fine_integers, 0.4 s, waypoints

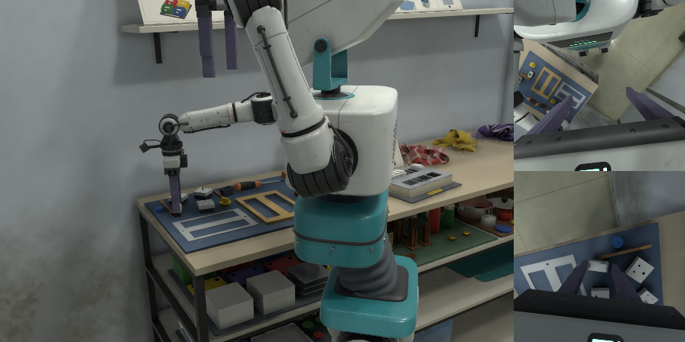R 612 -288 49, 0 0 -100, 38 -92 0, 59. L 303 37 517, 0 0 -100, 0 100 0, 128. Base. Camera -102 1061 634, 29 -90 -31, -95 -30 -4
61238,-28824,4937,30801,6139,-1,5886,30302,3676,51748,5,31403,-5,12800,0,0,0

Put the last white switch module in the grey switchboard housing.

61193,-28809,4014,30799,6121,19,5886,30285,3712,51752,5,31400,-8,12800,2,2,2
